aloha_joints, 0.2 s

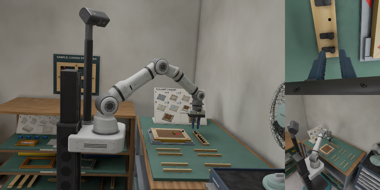R joints -25 50 76 0 54 -68, 652 272 69, 0 0 -100, -100 -5 0, 23. Torso joints 525. Base. Camera 217 -1526 567, 3 99 -16, 100 -2 5
[-0.432, 0.879, 1.326, -0.005, 0.939, -1.184, 0.21, 0.525, 0.000, 0.000, 0.000]

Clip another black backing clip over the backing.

[-0.434, 0.896, 1.326, -0.005, 0.922, -1.182, 0.21, 0.525, 0.000, 0.000, 0.000]
